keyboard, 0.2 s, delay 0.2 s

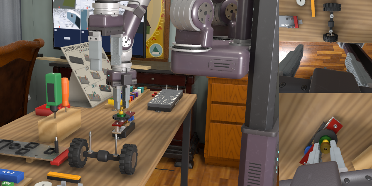R -57 348 1347, 0 100 0, -85 0 -52, 22. L -82 151 1015, 0 100 0, 42 0 91, 94. Base. Camera 461, 0 22 98, 100 -2 0

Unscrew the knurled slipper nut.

R> q23 x22
